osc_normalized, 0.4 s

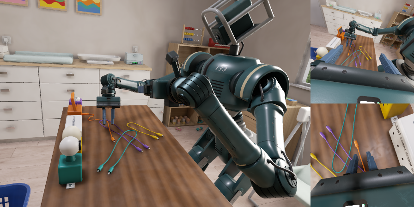R 529 -159 68, 5 53 -85, 100 -9 0, 26. L 413 157 315, 2 -96 -27, -100 -2 -1, 110. Base. Camera 641 738 476, -33 -89 -32, -94 32 9

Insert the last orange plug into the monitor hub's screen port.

[-0.056, 0.130, -0.034, 0.001, -0.002, 0.253, 0.53, 0.000, 0.000, 0.000, 0.000, 0.000, 0.000, -1.00, 0.000, 0.000, 0.000]
